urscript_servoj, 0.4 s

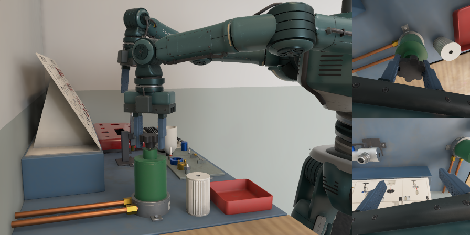R joints 92 29 -74 65 -98 101 -159, 600 -212 1151, 10 3 -99, -23 97 1, 110. L joints 96 2 -106 47 -75 82 -80, 591 33 1043, 0 0 -100, -84 54 0, 44. Torso joints 485. Base. Camera 733 783 1216, -26 -95 -15, -96 26 0
servoj([1.6031, 0.5125, -1.2828, 1.1260, -1.7135, 1.7545, -2.7808]) # right
rq_move(0) # right
servoj([1.6724, 0.0415, -1.8570, 0.8242, -1.3014, 1.4336, -1.3933]) # left
rq_move(152) # left
set_torso([0.485])
set_base([0.000, 0.000, 0.0000])

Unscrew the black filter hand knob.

servoj([1.6042, 0.5128, -1.2827, 1.1289, -1.7133, 1.7559, -2.7783]) # right
servoj([1.6952, 0.0369, -1.9105, 0.8263, -1.2474, 1.4144, -0.5028]) # left
rq_move(175) # left
set_base([0.000, 0.000, 0.0003])
